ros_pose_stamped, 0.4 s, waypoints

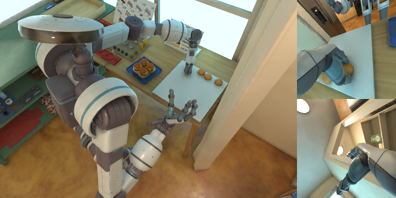R 326 -288 1249, 48 34 81, -7 -91 42, 119, tips 21 -14 152, 30 130 154, 6 130 154. L 756 24 874, 0 0 -100, 71 71 0, 48, tips 21 -24 153, 34 -92 155, 9 -93 155. Base. Camera -79 -601 1998, 32 45 -83, 77 -64 -5
right_pose: {position: {x: 0.3256, y: -0.2875, z: 1.2493}, orientation: {x: 0.234, y: 0.200, z: 0.948, w: 0.085}}
right_gripper: {position: 0.1190}
right_thumb: {thumb_x: 0.0214, thumb_y: -0.0136, thumb_z: 0.1519}
right_index: {index_x: 0.0299, index_y: 0.1297, index_z: 0.1536}
right_middle: {middle_x: 0.0058, middle_y: 0.1303, middle_z: 0.1545}
left_pose: {position: {x: 0.7559, y: 0.0238, z: 0.8741}, orientation: {x: -0.382, y: -0.924, z: -0.001, w: 0.000}}
left_gripper: {position: 0.0480}
left_thumb: {thumb_x: 0.0213, thumb_y: -0.0236, thumb_z: 0.1533}
left_index: {index_x: 0.0339, index_y: -0.0915, index_z: 0.1550}
left_middle: {middle_x: 0.0093, middle_y: -0.0925, middle_z: 0.1545}
base: {forward: 0.0000, left: 0.0000, turn_left: 0.000}

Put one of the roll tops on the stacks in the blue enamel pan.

right_thumb: {thumb_x: 0.0212, thumb_y: -0.0135, thumb_z: 0.1519}
right_index: {index_x: 0.0300, index_y: 0.1295, index_z: 0.1536}
right_middle: {middle_x: 0.0057, middle_y: 0.1302, middle_z: 0.1545}
left_pose: {position: {x: 0.7559, y: 0.0238, z: 0.8881}, orientation: {x: -0.382, y: -0.924, z: -0.001, w: 0.000}}
left_gripper: {position: 0.0412}
left_thumb: {thumb_x: 0.0214, thumb_y: -0.0277, thumb_z: 0.1534}
left_index: {index_x: 0.0338, index_y: -0.0887, index_z: 0.1550}
left_middle: {middle_x: 0.0092, middle_y: -0.0898, middle_z: 0.1546}
base: {forward: -0.0001, left: 0.0000, turn_left: 0.000}
